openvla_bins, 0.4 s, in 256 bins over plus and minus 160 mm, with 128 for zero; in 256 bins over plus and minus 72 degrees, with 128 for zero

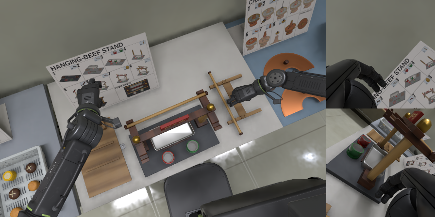R 318 -23 960, -12 33 94, -96 21 -19, 30, tips 8 18 104, 18 61 105, 4 61 105, -8 34 56, -18 33 50. L -209 -46 718, -6 -6 100, 15 99 7, 40, tips 12 -13 104, 20 -65 105, 5 -66 105, -8 -33 56, -18 -33 50. Base. Camera 1047, 0 -28 -96

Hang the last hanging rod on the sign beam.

136 132 146 129 125 120 96 128 128 128 128 128 128 128 128 128 128 128 128 128 128 128 128 128 128 128 128 128 127 128 128 128 128 128 128 128 128 128 128 128 128 128 128 128 128 128 128
